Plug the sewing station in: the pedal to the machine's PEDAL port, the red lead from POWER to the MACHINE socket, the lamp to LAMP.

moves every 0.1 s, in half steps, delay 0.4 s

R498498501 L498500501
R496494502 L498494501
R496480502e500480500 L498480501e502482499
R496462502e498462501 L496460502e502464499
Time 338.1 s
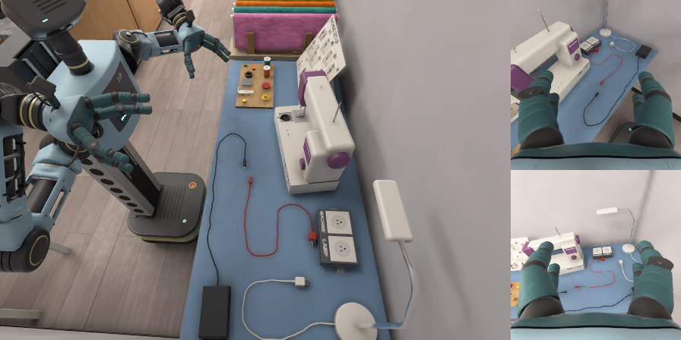C558 R444584325596529496492512401112t519434631i519566631m481566631r481434631e373627283 L461618428554550432421502438112t519566631i519434631m481434631r481566631e423647516

R498446501e498448501 L496446502e502450499
R498444501e497444499 L496444502e502446499
R496448502e500450500 L498450501e498450501
R498464501e504468500 L498464501e495462503
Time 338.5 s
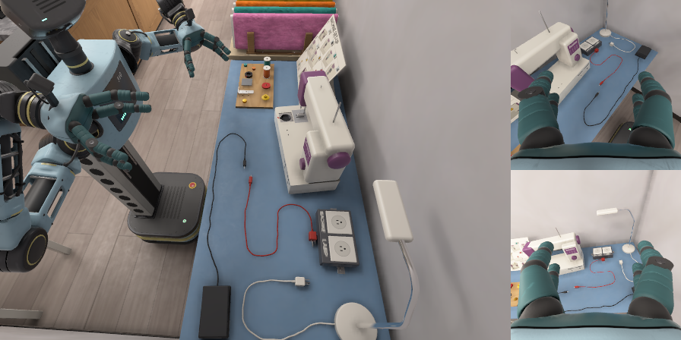C558 R444582325596529496492512401112t519434631i519566631m481566631r481434631e373626283 L461616428554550432421502438112t519566631i519434631m481434631r481566631e424646516

L498482501
hold
hold
R496498502
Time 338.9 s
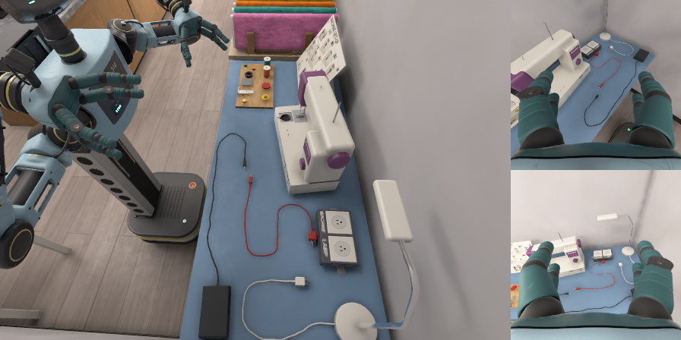C558 R444573325596529496492512401112t519434631i519566631m481566631r481434631e373616283 L461606428554550432421502438112t519566631i519434631m481434631r481566631e424637516

hold
hold
B503499501
B512497505
B525493510
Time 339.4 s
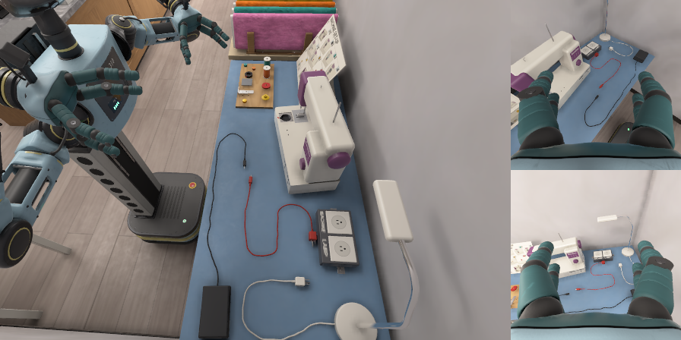C558 R444571325596529496492512401112t519434631i519566631m481566631r481434631e373615283 L461605428554550432421502438112t519566631i519434631m481434631r481566631e423634516

B537489514
B545487516
B548487518
B546488517
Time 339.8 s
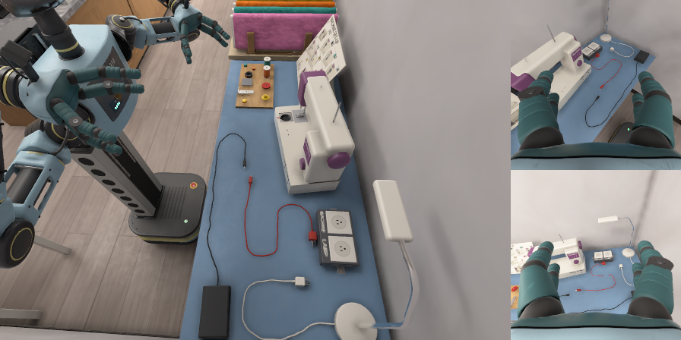C558 R447571325596529497494512401112t519434631i519566631m481566631r481434631e376614282 L463605428555549433422503438112t519566631i519434631m481434631r481566631e425634516

B538490515
B527492510
B514496505
hold
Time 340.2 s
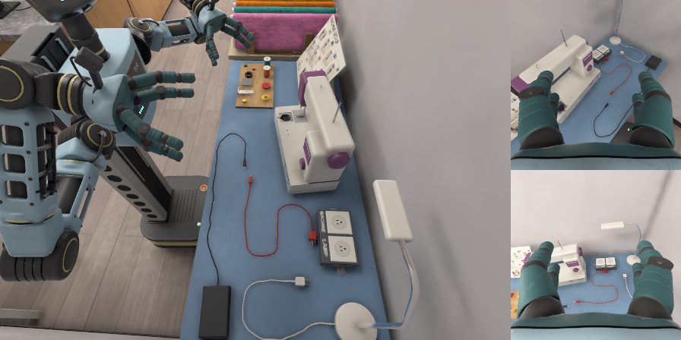C558 R473572323596530502499512401112t519434631i519566631m481566631r481434631e401614277 L484606427558550436425502434112t519566631i519434631m481434631r481566631e438634513

hold
hold
hold
hold
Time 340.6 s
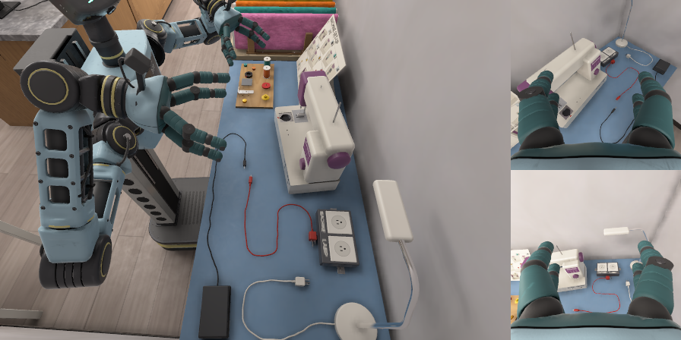C558 R485572323595529505501512401112t519434631i519566631m481566631r481434631e417615275 L493605427560550437427502432112t519566631i519434631m481434631r481566631e447634512

hold
hold
hold
hold
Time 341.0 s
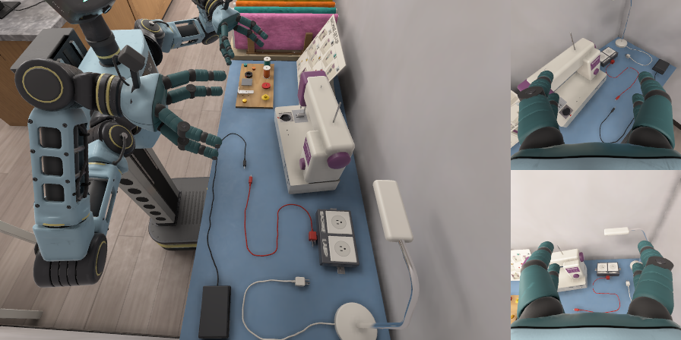C558 R484571323596529504501512401112t519434631i519566631m481566631r481434631e417614275 L492605427560550437427502432112t519566631i519434631m481434631r481566631e447634512

hold
R505506509507500505500t500502500i500498500m500498500r500502500
R511514517518498513500t500512500i500488500m500488500r500512500
R519524528532498522500
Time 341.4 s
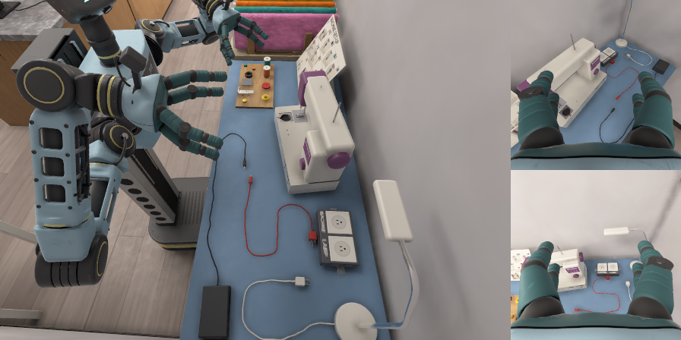C558 R484571323596529505501512401112t519434631i519566631m481566631r481434631e417614275 L492605427560550437427502432112t519566631i519434631m481434631r481566631e447634512

R528534540543498529500t500511500i500489500m500489500r500511500
R533544546551498536500t500511499i500490499m500490499r500510499
R536550547556500543500t500511500i500489500m500489500r500511500
R535556545560502545500t500511500i500489500m500489500r500511500
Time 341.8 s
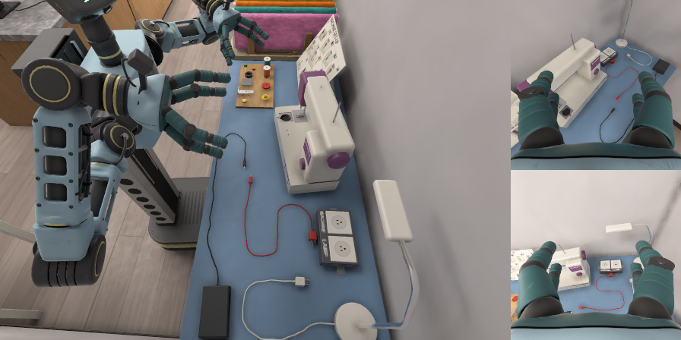C558 R486573325594533507501519402103t519441632i519560632m481560632r481440632e417613275 L492605427560550437427502432112t519566631i519434631m481434631r481566631e447634512

R533558541560506545500t500512500i500488500m500488500r500512500
R530560539560508545500t500511500i500489500m500489500r500511500
R528562535560510545500t500505500i500490500m500490500r500510500
R525562534560512545500t500504500i500495500m500495500r500505500
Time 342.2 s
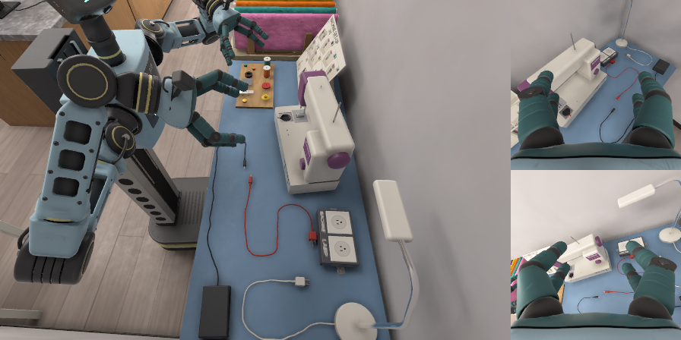C558 R492581333585549520494547412077t519455631i519547631m481547631r481453631e414607275 L492605427560550437427502432112t519566631i519434631m481434631r481566631e447634512

R525562534562512544500t500503499i500496499m500496499r500504499
R524562533561514542500t500512498i500485497m500485497r500516497
R523564531559514543500t500504499i500493499m500493499r500507499
R521564532559516543500t500498500i500501500m500501500r500498500
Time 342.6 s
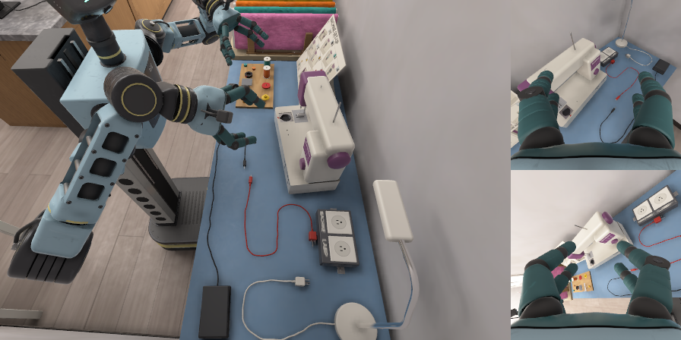C558 R497592340571560536473571435054t519465631i519535631m481535631r481465631e415604276 L492605427560550437427502432112t519566631i519434631m481434631r481566631e447634512

R520564533559516543500t500494501i500507501m500507501r500493501
R518562534561518542500
R517560532560518541500
R517560532560520541500
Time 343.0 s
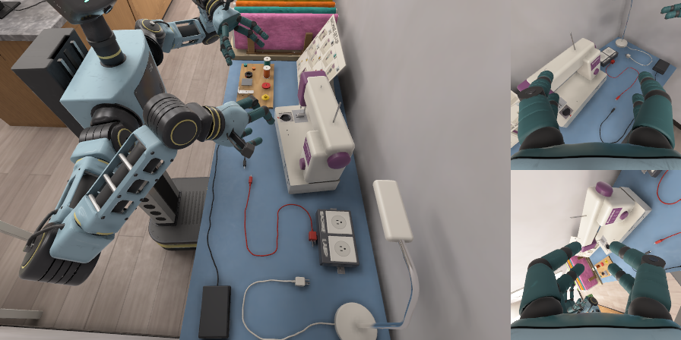C558 R502604346558561554448579467037t519473630i519526630m481526630r481474630e417607275 L492605427560550437427502432112t519566631i519434631m481434631r481566631e447634512

R517560532560520541500
R516560535560522541500e499544503
R514560535559522539500e494536501
R513558534557524540500e497530504
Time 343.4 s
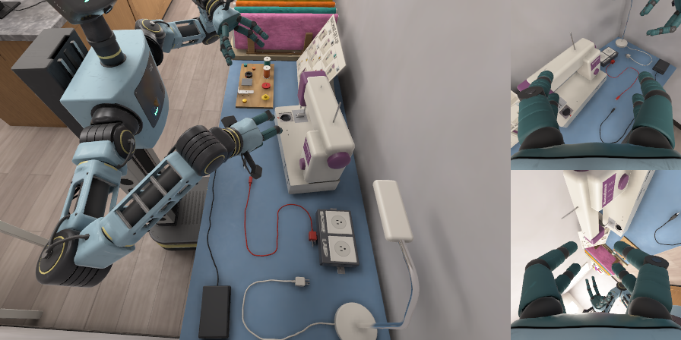C558 R506615352550552569427568501049t519467631i519533631m481533631r481468631e418614275 L492605427560550437427502432112t519566631i519434631m481434631r481566631e447634512

R511558533557526540500e495528503
R511558533555528541500e500524504
R509558534555528541500e502520504
R508558532555530544500e505520504
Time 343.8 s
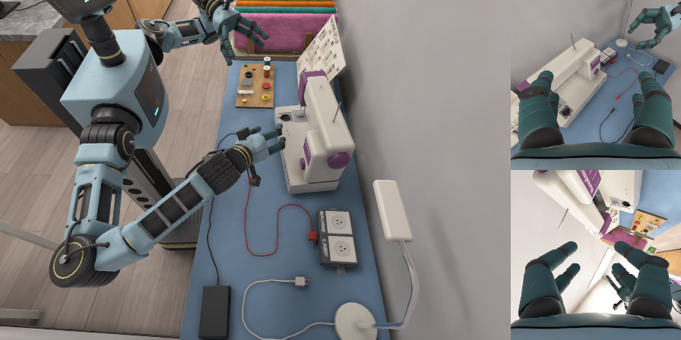C558 R509625358549537579415542533050t519467631i519533631m481533631r481467631e418622275 L492605427560550437427502432112t519566631i519434631m481434631r481566631e447634512

R505556531552530543500e510518506
R503550528543526538500e514508504
R501542522535522531500
R500534521528518528500
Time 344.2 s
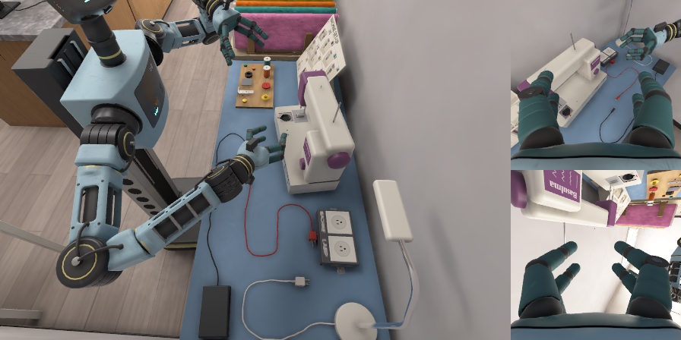C558 R512635364555521581417505555050t519467631i519533631m481533631r481467631e418626276 L492605427560550437427502432112t519566631i519434631m481434631r481566631e447634512

R499534519527518526500
R498536517527520529500
R495542516528522532500
R494550519530524539500
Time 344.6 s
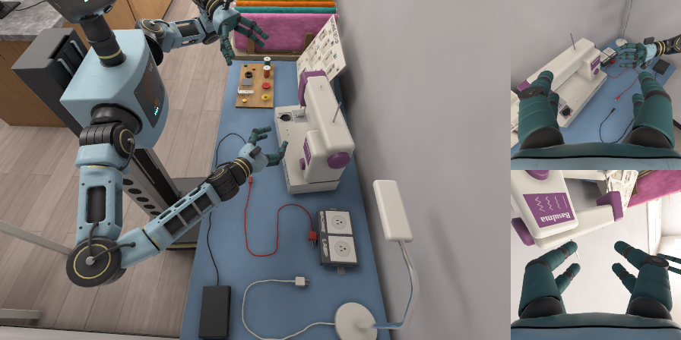C558 R513644368563514576429471564050t519467631i519533631m481533631r481467631e420629277 L492605427560550437427502432112t519566631i519434631m481434631r481566631e447634512

R490560523533526546500
R485566528536530551500
R480570531538532555500e530538518
R475572534537534557500
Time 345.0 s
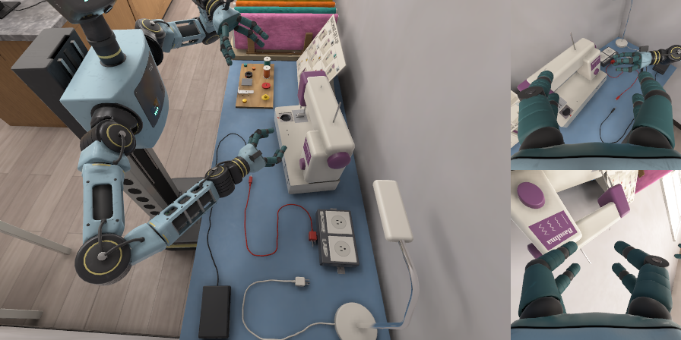C558 R513650372570512570444448565050t519467631i519533631m481533631r481467631e424626277 L492605427560550437427502432112t519566631i519434631m481434631r481566631e447634512

R470572534534532559500
R464572535532532560500
R458570536530532561500
R452570537527534560500
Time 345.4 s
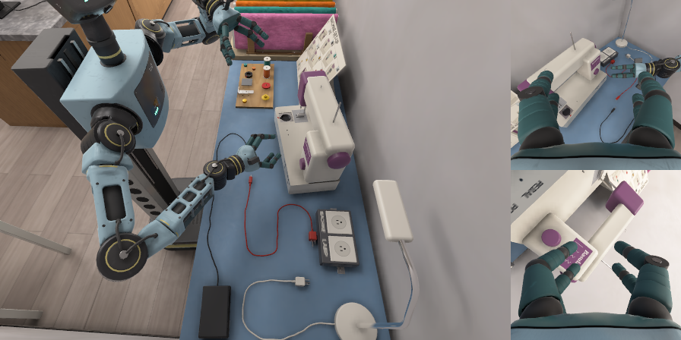C558 R511662376577520561476421557050t519467631i519533631m481533631r481467631e429632280 L492605427560550437427502432112t519566631i519434631m481434631r481566631e447634512

R447568537526534561500
R440564536524534562500
R433560536520534564500e522548542
R427556534518534563500e522546545
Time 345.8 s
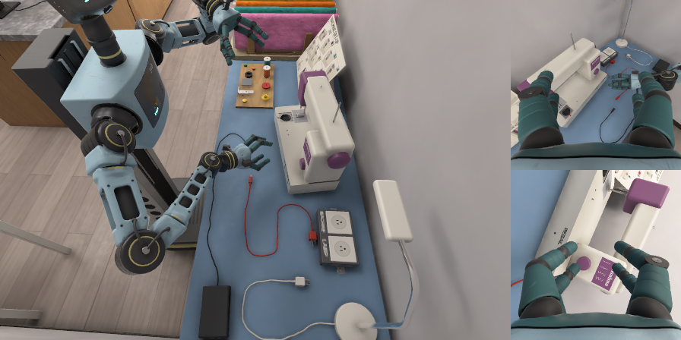C558 R506675382578537551517410540050t519467631i519533631m481533631r481467631e433640284 L492605427560550437427502432112t519566631i519434631m481434631r481566631e447634512

R424552531515534562500e520544546
R426544528510532558500
R433536524508528550500
R444528518505524540500
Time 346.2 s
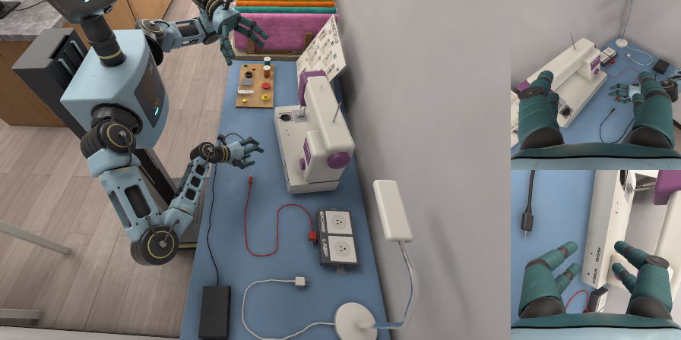C558 R495687388569558542556419519050t519467631i519533631m481533631r481467631e437650291 L492605427560550437427502432112t519566631i519434631m481434631r481566631e447634512

R455520513503518532500
R468514508501512522500
R484508504500506513500
R495504503
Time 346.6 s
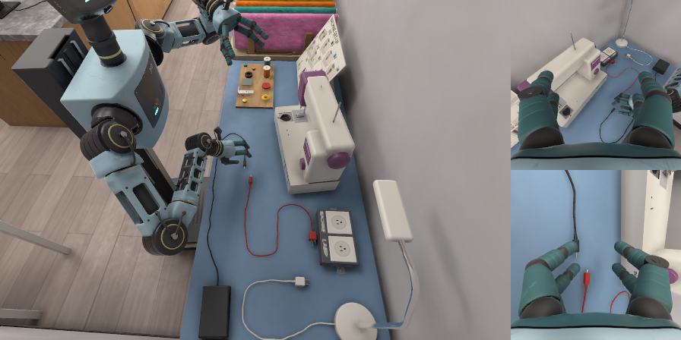C558 R482695393554576535581442501050t519467631i519533631m481533631r481467631e439657298 L492605427560550437427502432112t519566631i519434631m481434631r481566631e447634512

hold
hold
R498500501
hold
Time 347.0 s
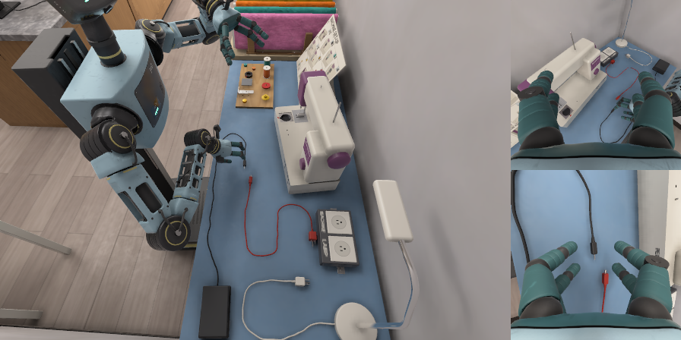C558 R477698395546583532588453494050t519467631i519533631m481533631r481467631e440661302 L492605427560550437427502432112t519566631i519434631m481434631r481566631e447634512

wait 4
R497498499
hold
hold
hold
R506506503493502508500t500505500i500495500m500495500r500505500
R515514510486502521500
R524522519476502535500t500505500
R531528524469500544500t500505500i500495500m500495500r500505500
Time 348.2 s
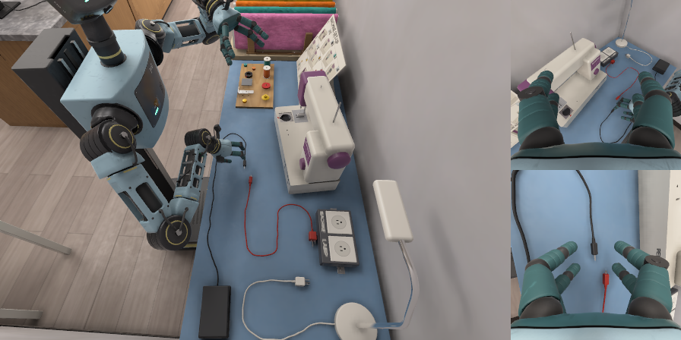C558 R477698395546583532588453494050t519467631i519533631m481533631r481467631e440661302 L492605427560550437427502432112t519566631i519434631m481434631r481566631e447634512

R533532528464500548500t500505500i500495500m500495500r500505500
R530532527466500547500t500505500i500495500m500495500r500505500
R520536521473500539500t500505500i500495500m500495500r500505500
R514538513480500531500t500505500i500495500m500495500r500505500
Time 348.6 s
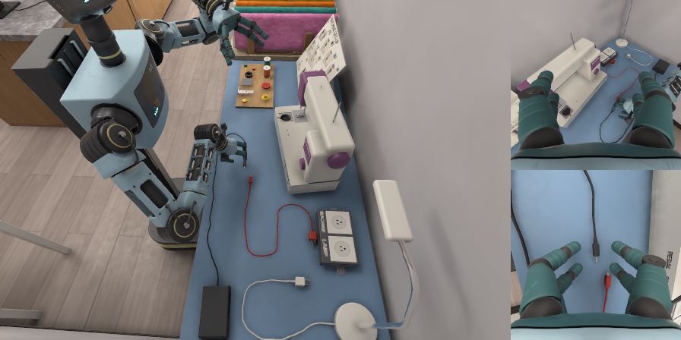C558 R480701397534591523594466497041t519472631i519529631m481529631r481472631e444662308 L492605427560550437427502432112t519566631i519434631m481434631r481566631e447634512

R506536506488500520500t500505500i500495500m500495500r500505500
R503530501492500511500t500505500i500495500m500495500r500505500
R499520498t500504500i500495500m500495500r500505500
Rt500505500i500495500m500495500r500505500
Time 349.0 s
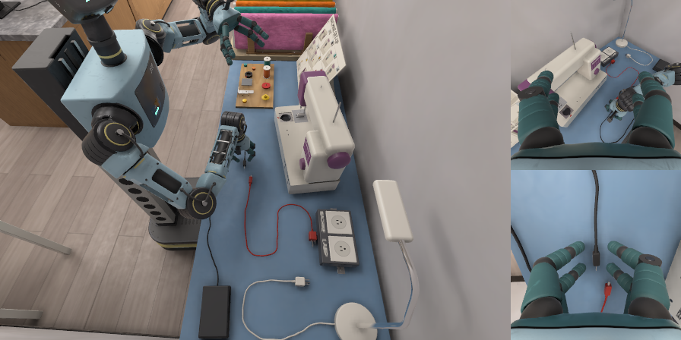C558 R485708401508600505600492501029t519478631i519523631m481523631r481477631e455663325 L493605428560550437427502432112t519566631i519434631m481434631r481566631e447634512

Rt500504500i500496500m500496500r500505500
Rt500505500i500496500m500496500r500505500
Rt500505500i500496500m500496500r500505500
Rt500505500i500496500m500496500r500505500
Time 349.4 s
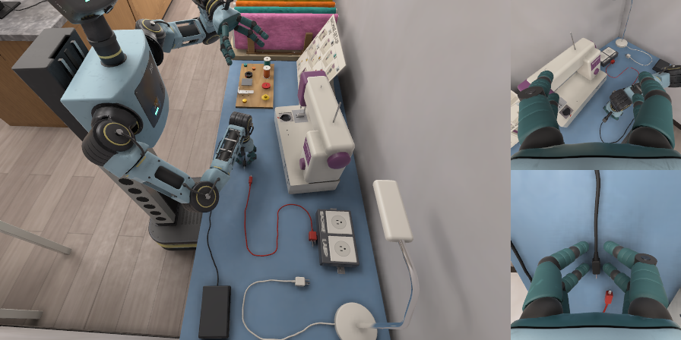C558 R485713401500600500600500502018t519484631i519518631m481518631r481483631e456664330 L492605428560550437427502432112t519566631i519434631m481434631r481566631e447634512

Rt500505500i500496500m500501500r500499500
Rt500505500i500496500m500501500r500499500
Rt500504500i500496500
Rt500505500i500496500
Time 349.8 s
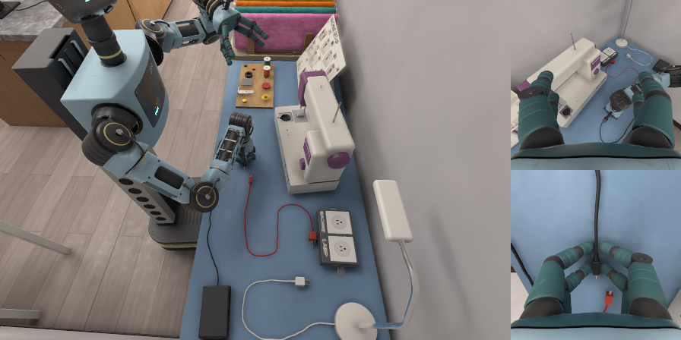C558 R485713401501600500600499502007t519490631i519513631m481514631r481487631e456664330 L492605428560550437427502432112t519566631i519434631m481434631r481566631e447634512

Rt500505500i500495500
Rt500506500i500494500
Rt500503498i500496498m500497499r500503499
Rt500517490i500474486m500475489r500525488
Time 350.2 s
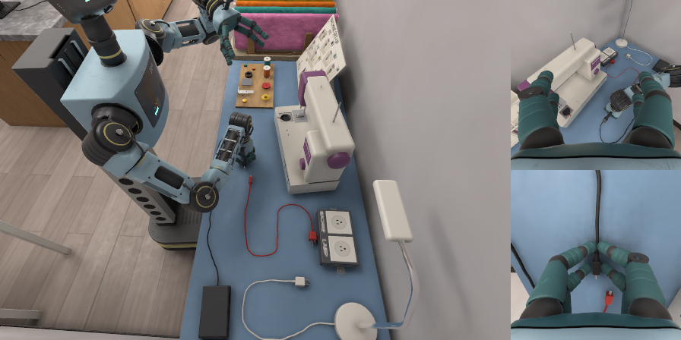C558 R485713401501600500600499502000t519494631i519510631m481515631r481486631e456664330 L492605428560550437427502432112t519566631i519434631m481434631r481566631e447634512

Rt500530478i500457466m500458471r500542470
Rt500538468i500451449m500451454r500548454
Rt500536469m500452455
Rt500535470i500453450
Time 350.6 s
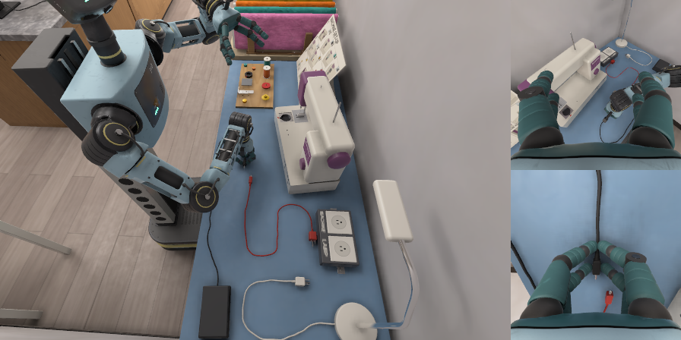C558 R485713401501600500600499502000t519495632i519510633m481514631r481487631e456664330 L492605428560550437427502432112t519566631i519434631m481434631r481566631e447634512

Ri500453451
R500496500
R500476500500494500500
R501456497501484497500e517480493
R509452491503468489500
R518460483508452480500
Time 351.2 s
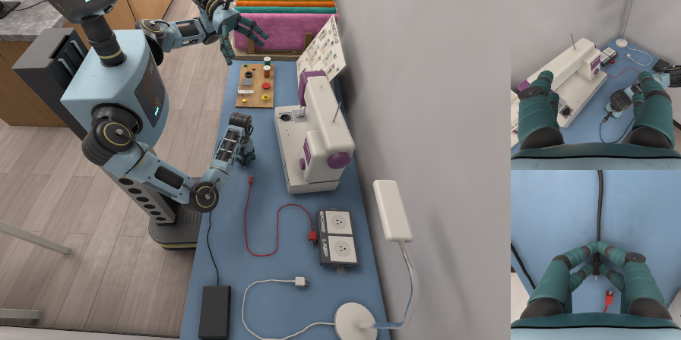C558 R485713401501600500600499502000t519498630i519507631m481512631r481490631e456664330 L492605428560550437427502432112t519566631i519434631m481434631r481566631e447634512

R526474477510442472500
R529486473511436469500
R532492472506434468500
R534494471500432470500t500534471
